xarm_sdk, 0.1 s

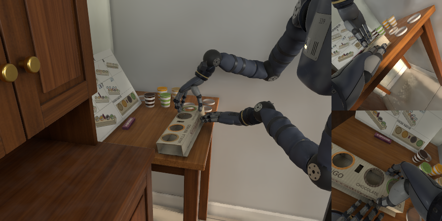R 473 -220 863, -12 24 -96, 98 -13 -16, 74, tips 15 4 125, 21 90 126, 4 96 125, -12 94 121, -27 91 109. L 332 -183 780, 25 -22 -94, -80 50 -33, 28, tips 55 -104 74, 27 -144 97, 5 -149 106, -17 -143 99, -40 -123 85. Base. Camera 394 803 1302, 16 -90 -40, -99 -17 -1
right.set_servo_cartesian([473.2, -220.5, 862.6, -170.8, -12.6, 80.5])
right.set_gripper_position(656)
right.move_thumb(15.1, 3.6, 124.5)
right.move_index(20.7, 89.6, 125.5)
right.move_middle(4.2, 95.7, 125.5)
right.move_ring(-12.3, 94.0, 121.4)
right.move_little(-27.4, 90.9, 108.6)
left.set_servo_cartesian([331.5, -183.4, 780.5, -160.7, -2.9, -122.9])
left.set_gripper_position(248)
left.move_thumb(55.5, -103.6, 74.5)
left.move_index(26.6, -143.9, 96.5)
left.move_middle(5.4, -149.3, 106.3)
left.move_ring(-16.8, -142.7, 98.6)
left.move_little(-40.3, -122.8, 85.0)
base.move(0.0, 0.0, 0.0)

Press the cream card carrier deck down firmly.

right.set_servo_cartesian([468.9, -218.7, 857.9, -169.8, -12.7, 80.2])
right.set_gripper_position(519)
right.move_thumb(15.2, 3.4, 124.5)
right.move_index(20.6, 89.6, 125.6)
right.move_middle(4.2, 79.2, 124.5)
right.move_ring(-12.2, 84.0, 121.5)
right.move_little(-28.5, 92.8, 107.9)
left.set_servo_cartesian([334.7, -183.4, 780.3, -161.1, -3.0, -122.6])
left.set_gripper_position(279)
left.move_index(26.7, -143.8, 96.6)
left.move_middle(2.5, -156.0, 98.8)
left.move_ring(-18.8, -146.8, 94.5)
left.move_little(-40.3, -122.1, 85.8)
base.move(-0.1, 0.0, 0.0)
